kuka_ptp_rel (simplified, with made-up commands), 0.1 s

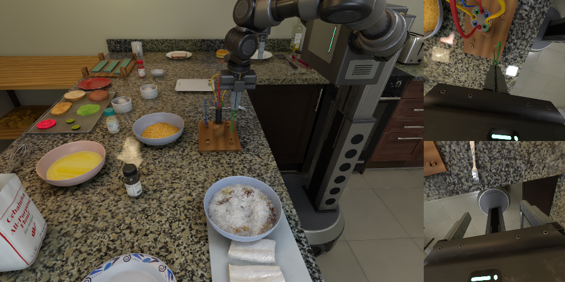R joints 131 15 -106 129 -61 27 -154, 375 -95 254, 0 0 -100, 0 -100 0, 110. L joints 120 37 -124 102 -65 22 63, 536 283 183, 0 -11 -99, -100 1 -1, 2. Torso joints 806. Camera 681 1016 559, -8 -81 -58, -100 9 1

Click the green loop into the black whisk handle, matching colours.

R: PTP_REL {A1 0.05, A2 0.03, A3 0.03, A4 0.02, A5 0.00, A6 0.05, A7 0.01}
L: PTP_REL {A1 3.03, A2 -0.26, A3 -0.18, A4 -0.02, A5 -1.00, A6 2.28, A7 3.68}
L: GRIP(0.1)
